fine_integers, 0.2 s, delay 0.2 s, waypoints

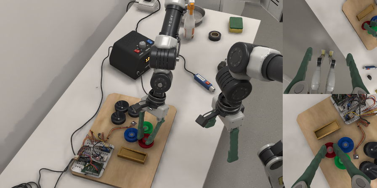R 671 -227 43, 35 20 -91, 50 -87 0, 24. L 513 9 241, 0 0 -100, 0 -100 0, 124. Camera 963 550 1169, -23 -64 -73, -93 37 -3
67110,-22672,4303,-28713,-7649,-6078,2357,51267,940,24088,31397,8,-9,12400

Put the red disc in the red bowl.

66966,-22650,4112,-28706,-7653,-6086,2021,51275,945,24017,31416,0,1,12400
